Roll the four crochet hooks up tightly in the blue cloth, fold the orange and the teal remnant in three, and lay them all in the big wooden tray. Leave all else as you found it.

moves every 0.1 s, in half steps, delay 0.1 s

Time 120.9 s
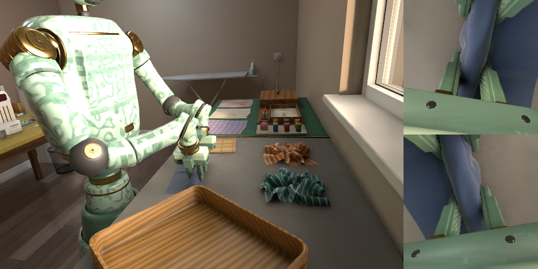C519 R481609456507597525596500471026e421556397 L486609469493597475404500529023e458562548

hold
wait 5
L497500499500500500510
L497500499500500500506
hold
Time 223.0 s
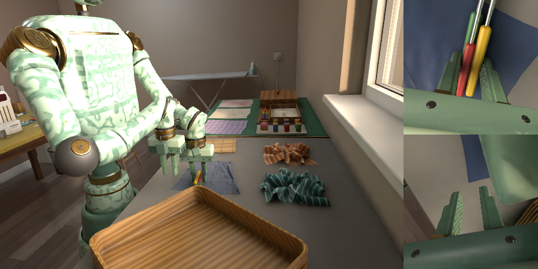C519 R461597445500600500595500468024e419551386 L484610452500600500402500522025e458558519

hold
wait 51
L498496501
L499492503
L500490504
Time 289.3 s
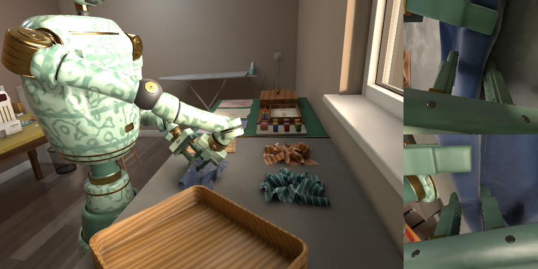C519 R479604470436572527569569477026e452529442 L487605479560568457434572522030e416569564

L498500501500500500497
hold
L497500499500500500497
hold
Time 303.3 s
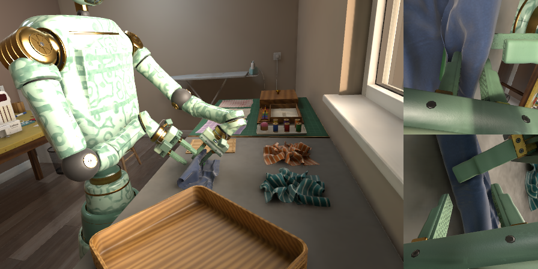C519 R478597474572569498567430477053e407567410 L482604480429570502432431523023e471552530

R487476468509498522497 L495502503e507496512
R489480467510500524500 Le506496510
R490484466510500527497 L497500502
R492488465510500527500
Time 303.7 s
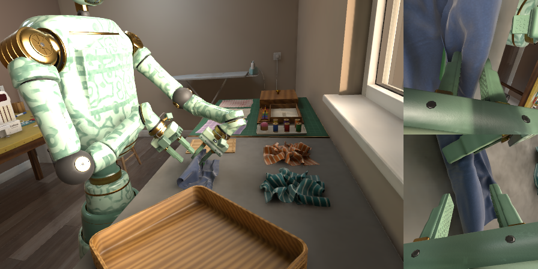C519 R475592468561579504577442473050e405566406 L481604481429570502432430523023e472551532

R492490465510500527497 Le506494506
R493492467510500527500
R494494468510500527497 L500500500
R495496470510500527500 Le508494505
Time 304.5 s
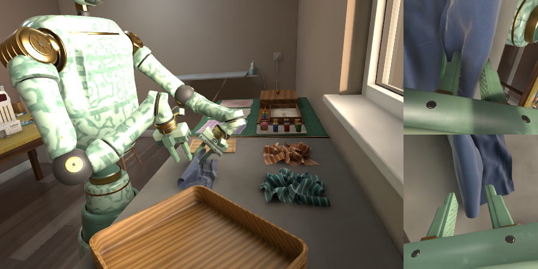C519 R473590454525595518593481468038e408563398 L481604481429570503432430523023e474549534

R503498479508500521500
R502498485505500516500
R502498489504500510500
R501500494503500505500
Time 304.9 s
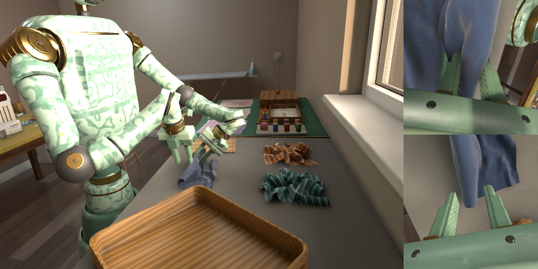C519 R473589449511597524595497468035e412559394 L481604481429570503432430523023e474549534

hold
hold
hold
L500500500497500495500
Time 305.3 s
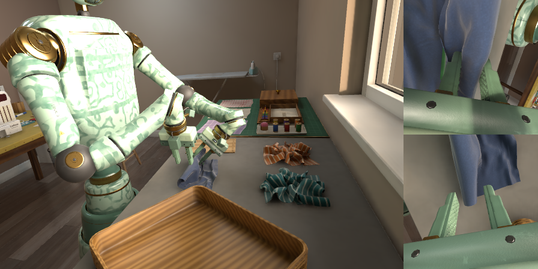C519 R474589448509596525595500468035e413559394 L481604481429570503432430523023e474549533

L500500500495500489500
L498500501494500483500
L496502500492498477500
L496502500491498475500
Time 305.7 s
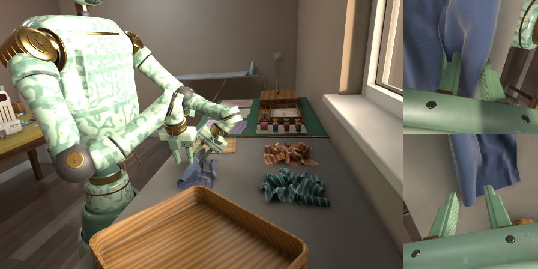C519 R474589448509596525595500468035e413559394 L481604481436577500425438525023e473551537

L495502503491500475500
L494502502491500475500
L494500502491500475500
L492500503491500475500
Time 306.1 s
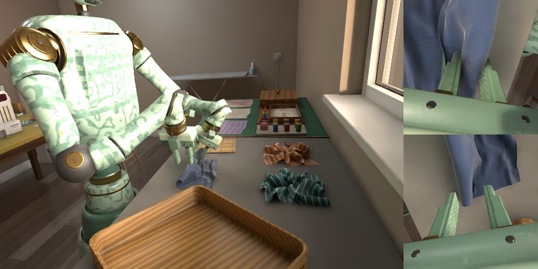C519 R474589448509596525595500468035e413559394 L480604481452588494415456528023e468556545

L492502503491500475500
L492504503491500475500
L490504504493500474500
L490504504493500474500
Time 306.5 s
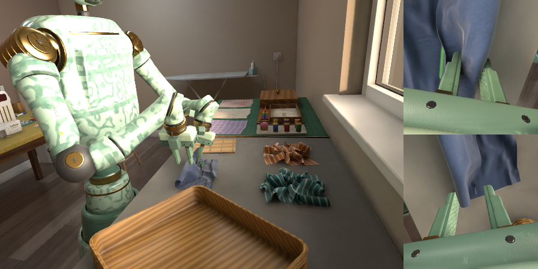C519 R474589448509596525595500468035e413559394 L479605482470595488408475530023e461559551

L492504503492500477500
L494504502492500479500e464516518
L494502502493500481500
L496502500496500486500
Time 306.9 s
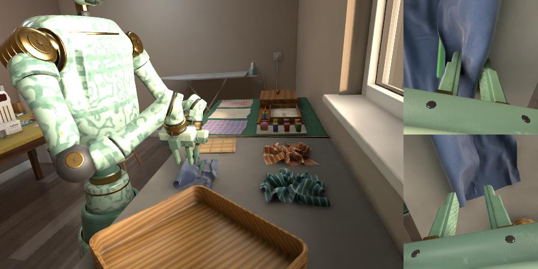C519 R474589448509596525595500468035e413559394 L477606482487597482405493531023e454563556

L497502499498502489500
hold
L498500501499500498500
hold
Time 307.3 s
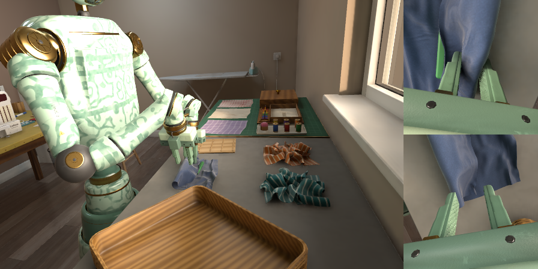C519 R474589448509596525595500468035e413559394 L477606482493598480405500532023e451564558

hold
hold
hold
hold
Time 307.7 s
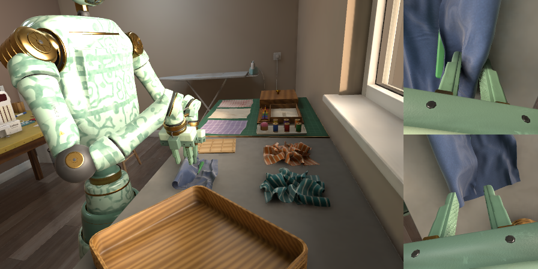C519 R474589448509596525595500468035e413559394 L477606482493598480405500532023e451564558

hold
hold
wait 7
R501506502498500501500
R503516505497500502497
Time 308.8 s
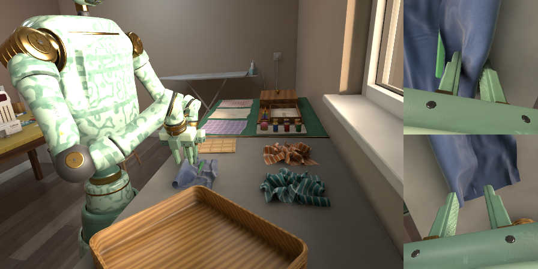C519 R474589448509596525595500468035e413559394 L477606482493598480405500532023e451564558

R507526507496498500500
R508532509496498500497
R505536508496500500500
R504538507496500500497e493512523
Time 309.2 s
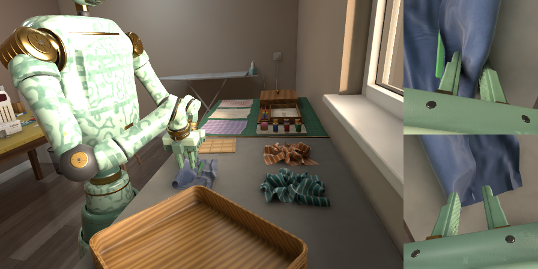C519 R475595450507597522595500468030e414560397 L477606482493598480405500532023e451564558

R503538505496500500500e492510521
R501536502e492508514
R499532503e492506510
R498528501500500500500e493506507
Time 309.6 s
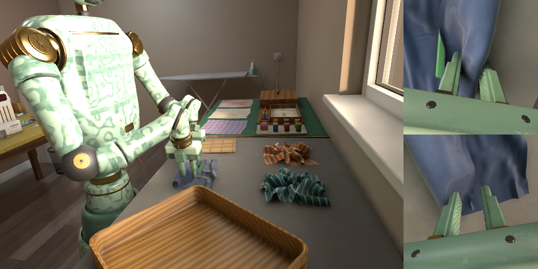C519 R476604451506598519595500468027e412562401 L477606482493598480405500532023e451564558

R498520501
R500514500500500500497
L500498500
hold
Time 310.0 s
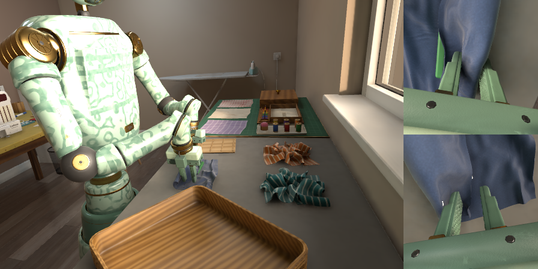C519 R476608451506598519595500469024e411563402 L477606482493598480405500532023e450564558

hold
hold
hold
L498500501500500500504
L496500500500500500508
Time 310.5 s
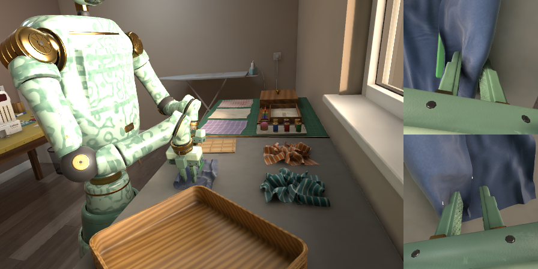C519 R476608451506598519595500469024e411563402 L477606482493598480405500532023e451564558

L494500502
L494498502500500500504
L495498503
L495500503
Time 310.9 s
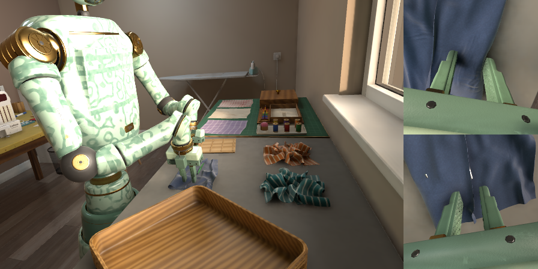C519 R476608451506598519595500469024e411563402 L476606483493598480405500532035e450564559

hold
L497498499
L500488500
L501478502
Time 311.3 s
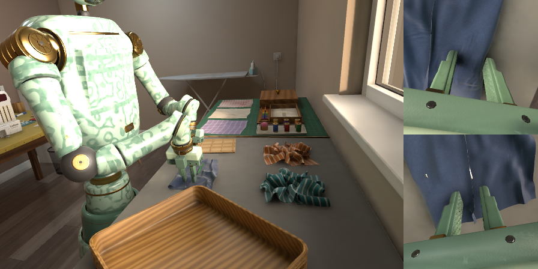C519 R476608451506598519595500469024e411563402 L475606483493598480405500532035e450564559

L502468503
L502460506500500500497
L507460512503500498500
L513464518508500497500e524486504
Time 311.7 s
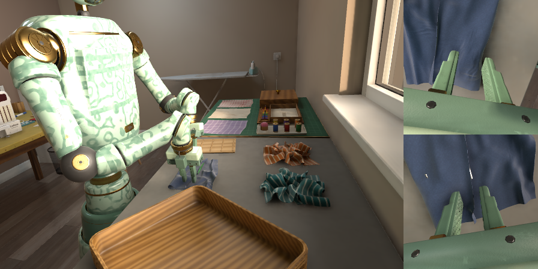C519 R476608451506598519595500469024e411563402 L476599484494598480405500532032e453562560

L517470520508500497500e524486504
L519476519506500498500e523486507
L516484518504500500500
L514490515504500500497
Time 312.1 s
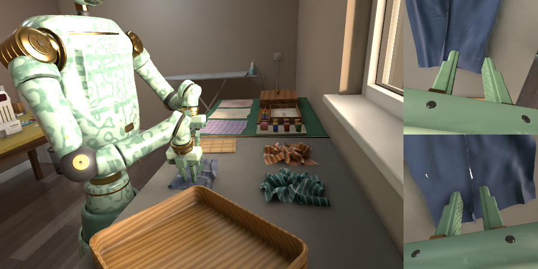C519 R476608451506598519595500469024e411563402 L479593488495599485405500532032e458559561

L507494507502500499497
hold
hold
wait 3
R496496498497500499500 L508504502503500501500
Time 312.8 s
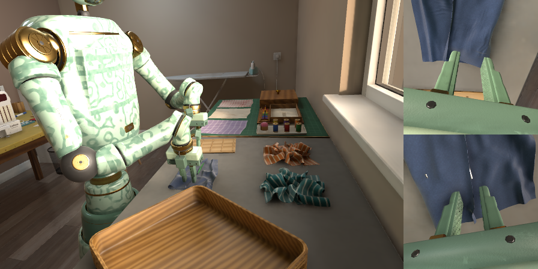C519 R476608451506598519595500469024e411563402 L481592490496599486405500532029e460558562

R495494496496500500500 L517512504504500500500
R495492492494500502500 L527520505504502500500
R493490488492502503500 L529524505506502498497
R491492486490502504500 L529528508507500496500
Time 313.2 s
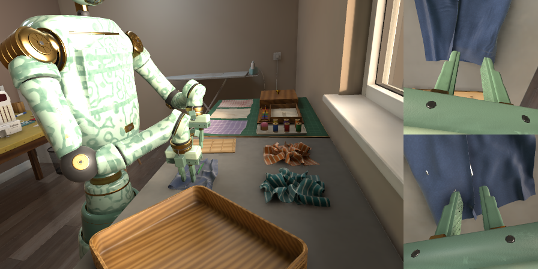C519 R475607450506598517595500468024e411563402 L484594490495599489405499532029e460558561

R490496485489500505500 L525532510507500496500
R488502481487500506500 L524534511510500496500
R487506480486500504500 L519536512511500495500e493508485
R490512485488500503500 L511534507510500496500
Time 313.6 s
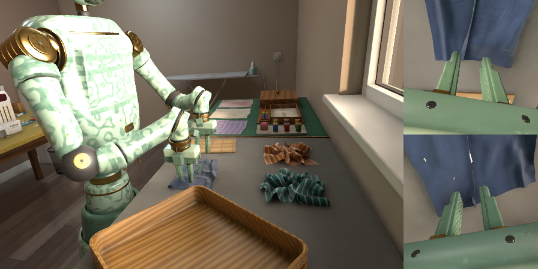C519 R473606446503600508595500468024e412562401 L490601492498600495405499532026e460559559

R493514493490500504500 L503530505506500498500
R498514497493500504500 L502522503503500498500
R500510500 L501516502
R500506500497500499500
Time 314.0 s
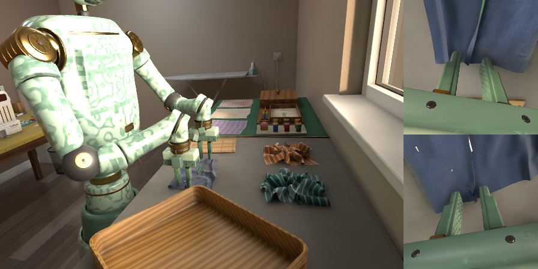C519 R472609444500600501595500468024e413562401 L492608493499600500405499532026e459560557

L497502499502500499500
hold
hold
R500500500500500500496 L500498500500500500494
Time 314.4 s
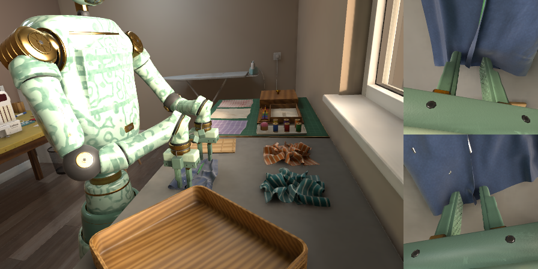C519 R472610444500600500595500468024e413562402 L492609493500600501405500532026e458560557

hold
hold
L498500501
R497498499500500500495 L498500501500500500495
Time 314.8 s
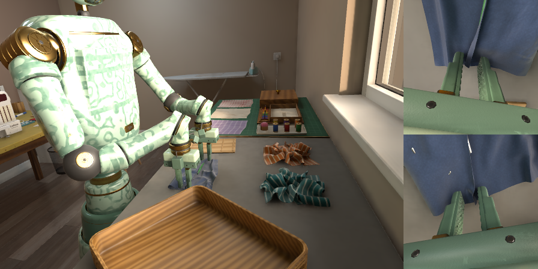C519 R472610444500600500595500468020e413562402 L492609493500600501405500532020e458560557

hold
R500500500
hold
hold
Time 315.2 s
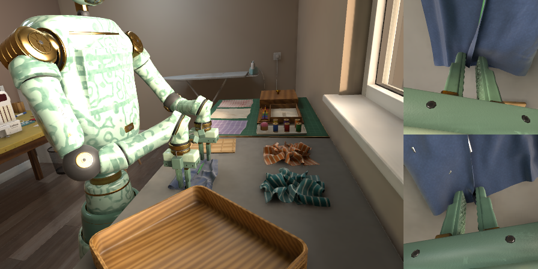C519 R472610444500600500595500468015e413562402 L492609493500600501405500532015e458560557

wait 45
R498498501500500500495 L500500500500500500495
hold
hold
R500500500
R500500500500500500497 L500498500500500500497
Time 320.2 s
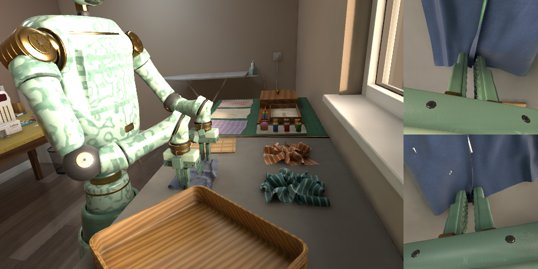C519 R472610444500600500595500468010e413562402 L492609493500600501405500532010e458560557

hold
hold
R499500498500500500495 L498500501500500500495
hold
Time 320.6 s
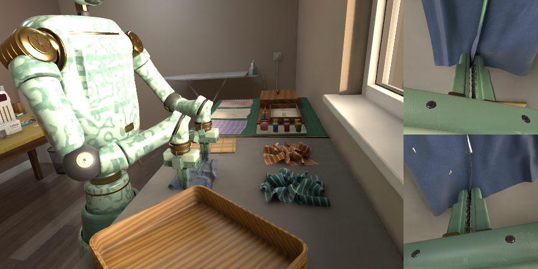C519 R472610444500600500595500468004e413562402 L492609493500600501405499532005e458560557

L500500500
R500500500
hold
hold
R497496499 L498492501
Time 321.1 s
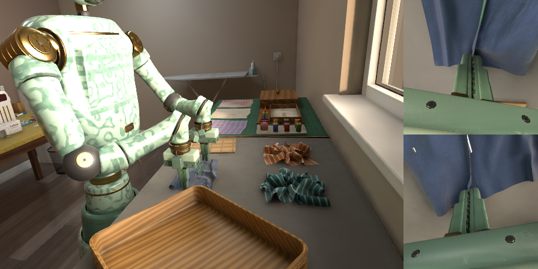C519 R472610444500600500595500468002e413562402 L492609493500600501405499532001e458560557

R496488500 L496486500
R494480502 L494480502
R494476502 L494476502
R495476503 L495476503
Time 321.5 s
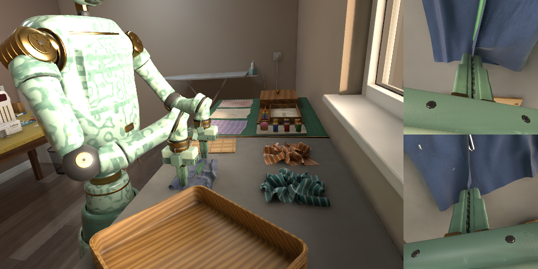C519 R471607444500600500595500468002e413562401 L491606493500600501405500532001e459560557

R495480503 L495480503
R495484503 L496484500
R497488502 L497488499
hold
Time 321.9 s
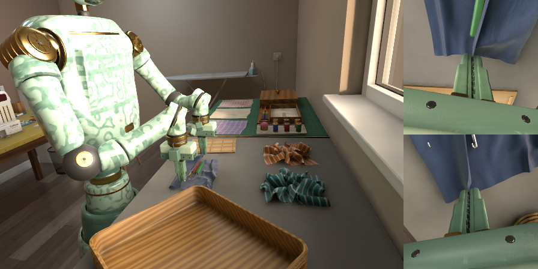C519 R470603445500600500595500468002e414561400 L490602494500600501405500532001e460559558

hold
hold
R494494502 L493492504
R489490502 L487486506499500498500
R482486505 L477480508e491500513
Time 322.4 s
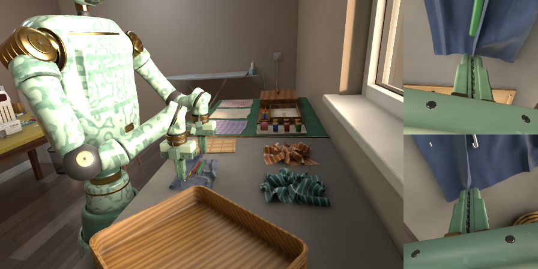C519 R469602445500600500595500468002e414561400 L489601494500600501405499532001e461558559

R477484508 L470478509
R475486509501500502500e492504498 L469480510
R475490509e490506499 L467484511498500501500
R473490510 L464486511
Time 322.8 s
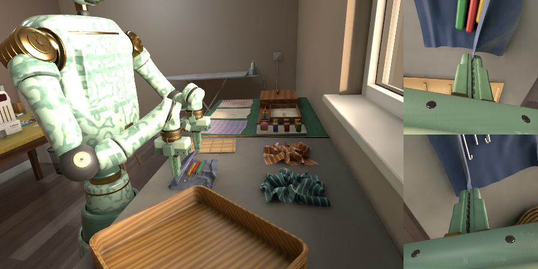C519 R465599446500600500595500468002e412561399 L484597496501600500405501532001e460558562

R470492509 L463488512
R469494510 L461492513
R469496510e496496486 L464494514
R469502510e500492481 L464500511
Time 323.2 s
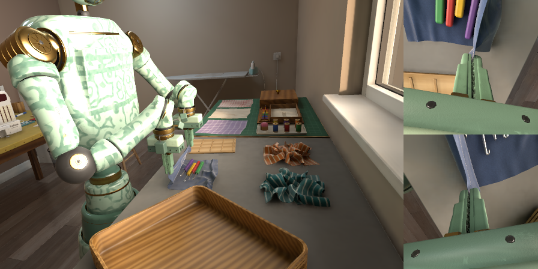C519 R459597448500600500595500468002e410562398 L476594499500600499405501532001e458557567

R470508509e494496487 L464508511
R472512508 L465518512
R473518510 L467524511
R475522509 L470526509
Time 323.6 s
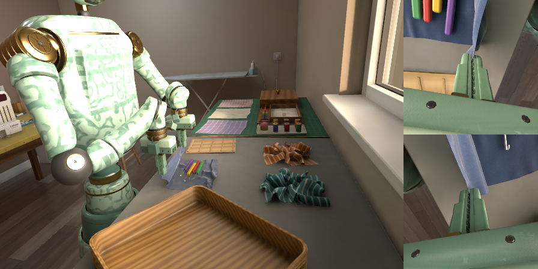C519 R453599450500600500595500468002e409561395 L468596501500600499405500532001e454558570

R478522507 L474528507e463512509
R480524506 L477530508e464512506
R481524507 L478532507
R484524505 L483530506
